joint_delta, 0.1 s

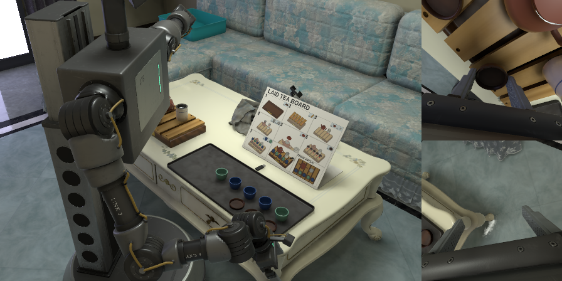R joints 19 15 -16 95 -61 -67 74, 559 -188 547, 47 14 -87, 13 -99 -9, 110. L joints -19 90 -111 91 42 10 7, -95 622 545, 2 -20 -98, 99 14 0, 58. Torso joints 544. Base. Camera 522 -1007 1505, -17 82 -54, 98 21 0

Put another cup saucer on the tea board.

L441437468350609538599497 B500500500
